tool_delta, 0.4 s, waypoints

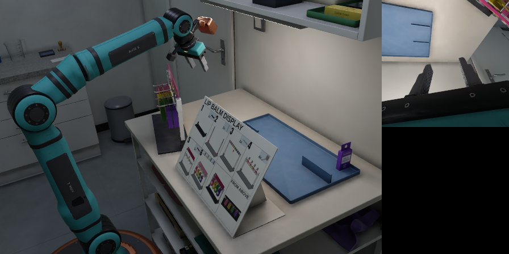R -7 480 1338, 28 87 40, -77 -4 63, 53. Base. Camera 809, -4 49 87, 100 8 0

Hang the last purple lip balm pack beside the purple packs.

R500500500501500501500 B486397500
